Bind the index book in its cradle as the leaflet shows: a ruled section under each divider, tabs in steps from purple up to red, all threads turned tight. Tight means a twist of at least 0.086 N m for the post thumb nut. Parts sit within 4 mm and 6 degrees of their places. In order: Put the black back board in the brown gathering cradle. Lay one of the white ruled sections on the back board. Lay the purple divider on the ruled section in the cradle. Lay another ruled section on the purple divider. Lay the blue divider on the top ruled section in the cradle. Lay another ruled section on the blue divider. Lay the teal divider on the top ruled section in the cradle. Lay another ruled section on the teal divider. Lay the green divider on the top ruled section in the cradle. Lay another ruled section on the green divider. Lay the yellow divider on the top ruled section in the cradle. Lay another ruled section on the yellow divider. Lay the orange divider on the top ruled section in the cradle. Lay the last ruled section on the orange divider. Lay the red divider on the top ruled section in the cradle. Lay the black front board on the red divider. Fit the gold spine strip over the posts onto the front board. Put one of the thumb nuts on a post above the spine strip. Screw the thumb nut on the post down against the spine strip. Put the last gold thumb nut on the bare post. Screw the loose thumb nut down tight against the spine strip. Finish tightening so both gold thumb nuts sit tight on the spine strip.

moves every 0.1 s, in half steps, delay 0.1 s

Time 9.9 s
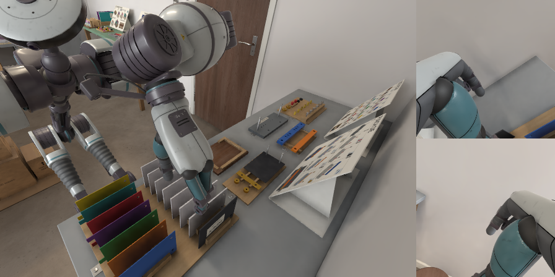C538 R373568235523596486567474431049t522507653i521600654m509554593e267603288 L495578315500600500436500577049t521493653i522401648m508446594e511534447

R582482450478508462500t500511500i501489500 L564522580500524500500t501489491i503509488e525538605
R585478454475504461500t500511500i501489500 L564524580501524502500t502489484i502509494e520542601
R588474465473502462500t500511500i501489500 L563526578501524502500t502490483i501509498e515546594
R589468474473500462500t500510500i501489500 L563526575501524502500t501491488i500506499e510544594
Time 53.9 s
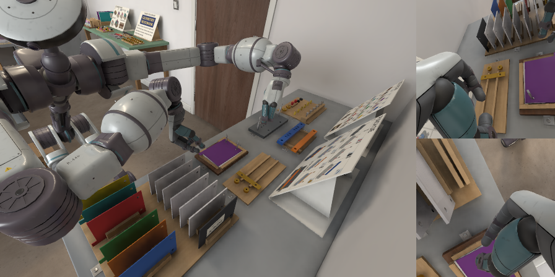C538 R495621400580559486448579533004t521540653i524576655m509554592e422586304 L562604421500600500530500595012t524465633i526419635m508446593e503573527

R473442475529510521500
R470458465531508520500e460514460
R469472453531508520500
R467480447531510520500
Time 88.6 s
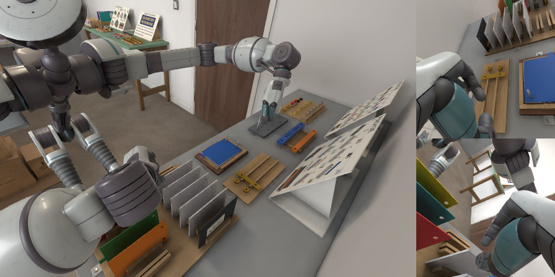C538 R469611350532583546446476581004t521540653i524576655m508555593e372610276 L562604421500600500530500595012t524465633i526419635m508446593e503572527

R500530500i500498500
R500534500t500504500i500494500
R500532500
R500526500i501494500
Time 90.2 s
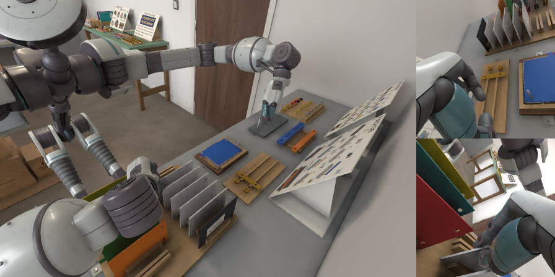C538 R468620351533583546447476581000t521545653i535560654m509554585e369615277 L562604421500600500530500595012t524465633i526419635m508446593e503572527

Rt504522492m500500496
R500492497
R500480497t506522492i495484492m500501497
R500458497
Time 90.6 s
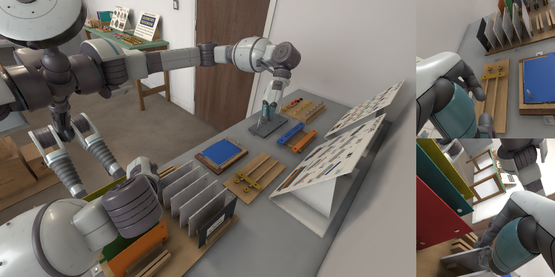C538 R468619351532583546447476581000t521545653i534560654m509554581e369615276 L562604421500600500530500595012t524465633i526419635m508446593e503572527

R499438498t508523491m500501498
R499420498t509523492i501486494
R500410500
R502414506496498498500t511524492i502488495
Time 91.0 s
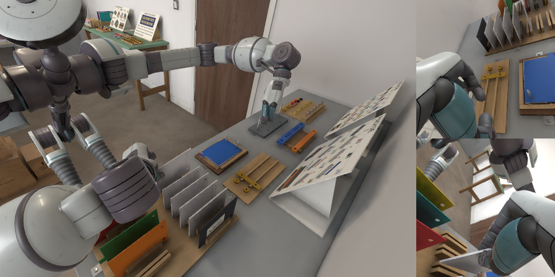C538 R468605350533583546447476581000t518545653i526561654m509555579e372609275 L562604421500600500530500595012t524465633i526419635m508446593e503572527

R506428515493498493500
R512454528486498488500t512521492i503484493m500501500
R515478536480498482500
R520496542476496480500
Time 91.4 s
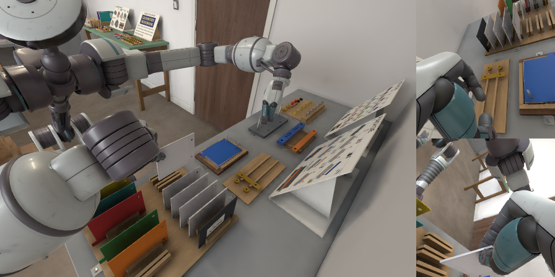C538 R470592354537584540444486582000t518547652i525563655m509556579e378599275 L562604421500600500530500595012t524465633i526419635m508446593e503572527

R521504547472496478500
R522506548471496476500
R520506549474496477500
R519508548474496477500t513521492
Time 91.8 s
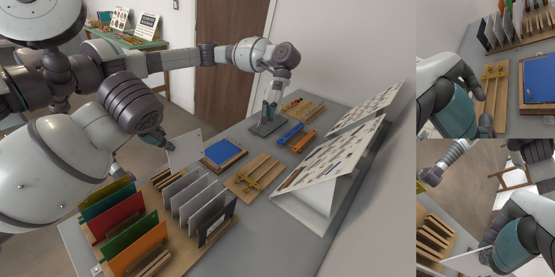C538 R476593365552583522442516580000t518547652i526564655m509556579e387591278 L562604421500600500530500595012t524465633i526419635m508446593e503572527

R521508547471496476500
R521506547471498476500
R521506547474498477500
R519510548474496477500
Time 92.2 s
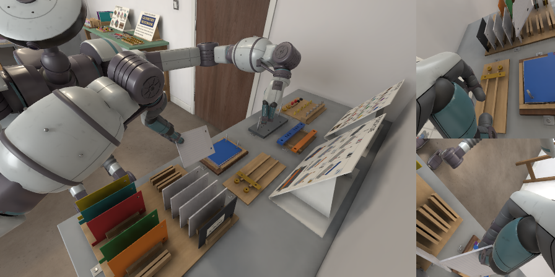C538 R482594375565575506445542572000t518547652i526564655m509556579e395584282 L562604421500600500530500595012t524465633i526419635m508446593e503572527

R519510548472496478500
R521510547472496478500
R522510545471496476500
R521516544471496476500t514521492e541462530
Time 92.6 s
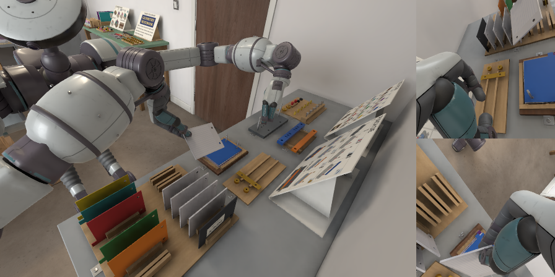C538 R486596383576565495451562561000t518547652i526564655m509556579e402579286 L562604421500600500530500595012t524465633i526419635m508446593e503572527

R521522544472496478500e540464533
R520530542474496477500
R520536542474496477500
R522542541472496478500
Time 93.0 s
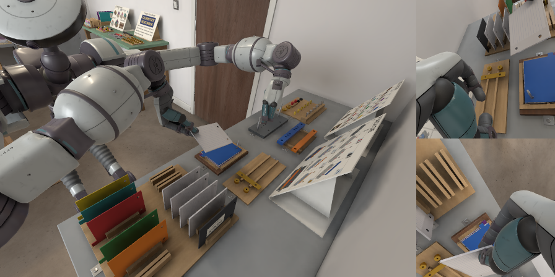C538 R492601393586549485462581545000t519547652i526564655m509556579e411572293 L562604421500600500530500595012t524465633i526419635m508446593e503572527

R523544540471496476500
R520546539472496478500
R519546538475498478500
R520542532480498482500e540496546
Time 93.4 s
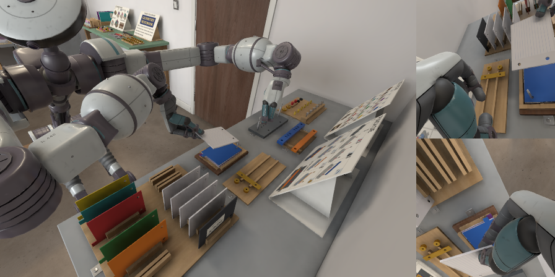C538 R498610402594528479477595523000t519547652i526564655m509556579e423571306 L562604421500600500530500595012t524465633i526419635m508446593e503572527

R518536526485498489500
R514526517491500494500
R507516510
R502508503
